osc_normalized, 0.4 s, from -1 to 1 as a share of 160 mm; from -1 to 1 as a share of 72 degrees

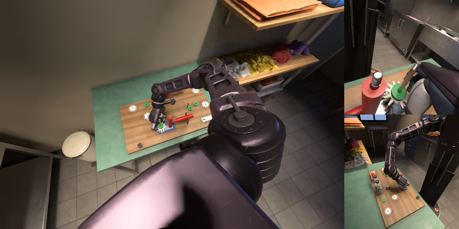R 352 -167 77, -31 -8 -95, -25 97 0, 33, tips 13 8 92, 13 71 92, 5 36 62, -9 34 55, -18 34 49. Base. Head -39 62. Camera 101 -44 711, 37 -30 -88, -64 -77 0

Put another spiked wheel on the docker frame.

[0.279, 0.028, 0.015, 0.016, -0.090, -0.093, 0.19, 0.000, 0.000, 0.000, 0.000, 0.000, 0.000, 0.000, 0.000, 0.000, 0.000, -0.006, 0.005, -0.001, -0.007, 0.007, 0.000, 0.000, 0.000, 0.000, 0.000]
